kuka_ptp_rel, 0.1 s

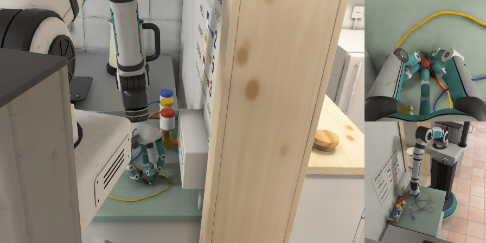R joints -3 55 107 -22 31 -25, 491 -27 20, -18 -20 -96, 64 72 -27, 25, tips 0 -18 145, 20 -7 147, 13 18 146, -12 17 146, -20 -7 147. Torso joints 859. Base. Camera -324 -282 625, 87 18 -46, 23 -97 6

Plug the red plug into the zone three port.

PTP_REL {A1 0.11, A2 -0.02, A3 0.16, A4 -0.14, A5 -0.14, A6 0.04}
GRIP(24.4)
